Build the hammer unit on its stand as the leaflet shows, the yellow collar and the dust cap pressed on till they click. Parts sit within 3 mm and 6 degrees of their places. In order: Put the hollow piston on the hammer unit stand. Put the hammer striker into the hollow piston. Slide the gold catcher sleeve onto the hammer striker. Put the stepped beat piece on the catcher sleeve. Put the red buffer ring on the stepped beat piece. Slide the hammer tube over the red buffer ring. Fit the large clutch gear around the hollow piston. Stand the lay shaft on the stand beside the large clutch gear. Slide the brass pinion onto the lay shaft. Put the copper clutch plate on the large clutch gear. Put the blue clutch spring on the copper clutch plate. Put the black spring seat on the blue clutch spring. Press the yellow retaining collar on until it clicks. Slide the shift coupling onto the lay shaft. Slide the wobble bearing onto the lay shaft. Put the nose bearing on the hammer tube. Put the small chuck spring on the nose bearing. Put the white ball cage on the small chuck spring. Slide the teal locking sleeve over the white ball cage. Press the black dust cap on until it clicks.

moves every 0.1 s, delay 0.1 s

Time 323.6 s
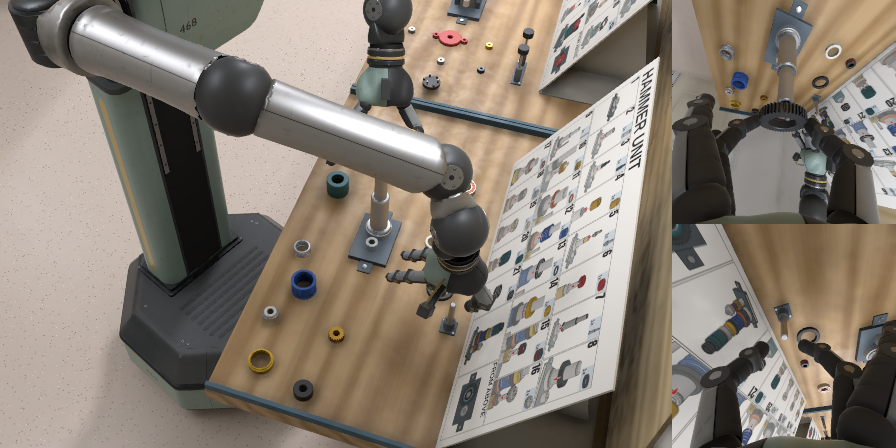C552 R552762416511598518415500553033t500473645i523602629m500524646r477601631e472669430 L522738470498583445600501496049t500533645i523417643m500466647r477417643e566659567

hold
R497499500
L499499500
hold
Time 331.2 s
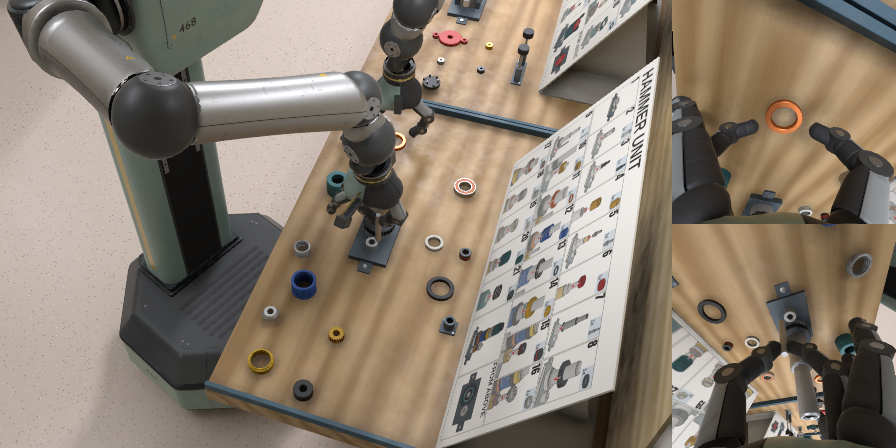C552 R521758455510598518415499553004t500488644i523579645m500510646r477578645e451660412 L532781526500600500600500496054t500537634i523402633m500465635r477402633e567674580

hold
R499499500
hold
hold
hold
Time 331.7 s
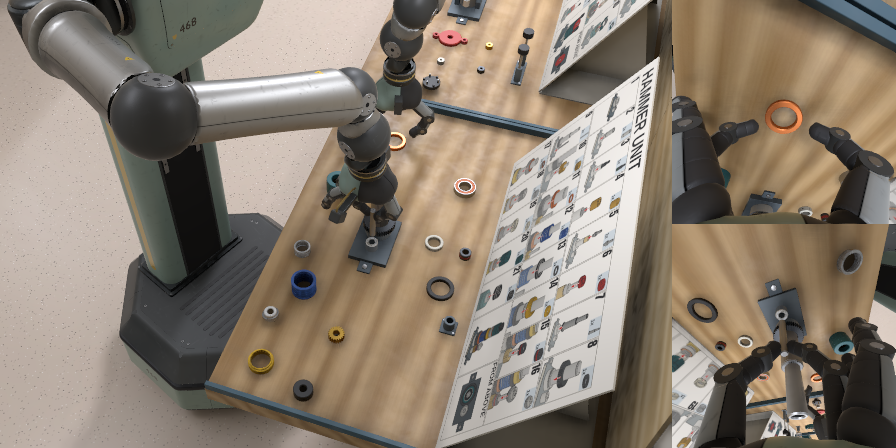C552 R520759457510598519415498553004t500488644i523579645m500510646r477578645e451660412 L532781526500600500600500496054t500537634i523402633m500465635r477402633e567674580

R500499500
hold
hold
hold
R499506500500500501500
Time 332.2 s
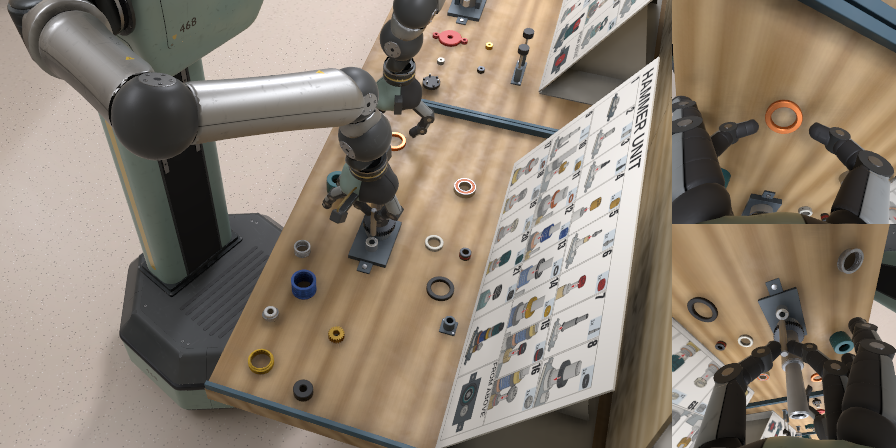C552 R521758457510598519415498553004t500488644i523579645m500510646r477578645e451660412 L532781526500600500600500496054t500537634i523402633m500465635r477402633e567674580

R499512499500500503500
R499513500
R499511500
R498513500
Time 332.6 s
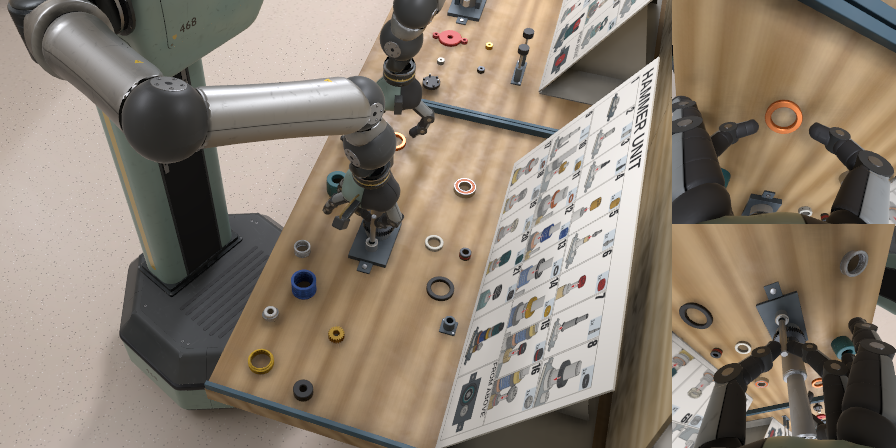C552 R521763457507598519415496553004t500488644i523579645m500510646r477578645e453663413 L532781526500600500600500496054t500537634i523402633m500465635r477402633e567674580

R498513500
R498508500
R499502500
hold
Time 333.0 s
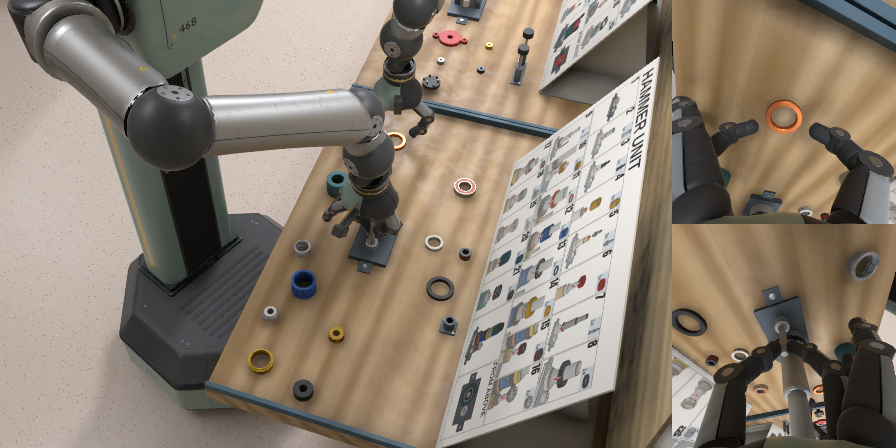C552 R520768456507598519415496553004t500488644i523579645m500510646r477578645e454666413 L532781526500600500600500496054t500537634i523402633m500465635r477402633e567674580

hold
Rt500509497m500486494
R499498500t500503499m500495498
Rt500499500m500501500
R498496499
